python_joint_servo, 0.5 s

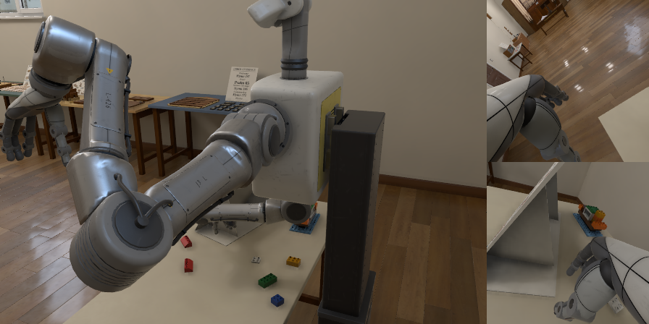R joints 1 4 -17 88 -29 -109 143, 436 -334 90, 21 -13 -97, -59 -81 -2, 32, tips 13 18 134, 16 84 136, 7 47 80, -10 44 72. L joints -3 83 48 139 93 -99 44, 403 451 666, 0 0 -100, -100 0 0, 104, tips 9 10 133, 25 -112 135, 6 -113 135, -11 -113 131. Torso joints 905. Base. Camera -240 974 917, 38 -86 -34, -92 -40 -2
right.servo_j([0.025, 0.067, -0.297, 1.541, -0.500, -1.908, 2.494])
right.gripper.move(0.032)
right.move_thumb(0.013, 0.018, 0.134)
right.move_index(0.016, 0.084, 0.136)
right.move_middle(0.007, 0.047, 0.080)
right.move_ring(-0.010, 0.044, 0.072)
left.servo_j([-0.052, 1.446, 0.838, 2.434, 1.620, -1.725, 0.770])
left.gripper.move(0.104)
left.move_thumb(0.009, 0.010, 0.133)
left.move_index(0.025, -0.112, 0.135)
left.move_middle(0.006, -0.113, 0.135)
left.move_ring(-0.011, -0.113, 0.131)
torso.move(0.905)
base.move(0.000, 0.000, 0.000)

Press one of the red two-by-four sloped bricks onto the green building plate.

right.servo_j([0.054, 0.072, -0.349, 1.629, -0.499, -1.982, 2.324])
right.gripper.move(0.053)
right.move_thumb(0.010, 0.003, 0.134)
right.move_index(0.016, 0.099, 0.136)
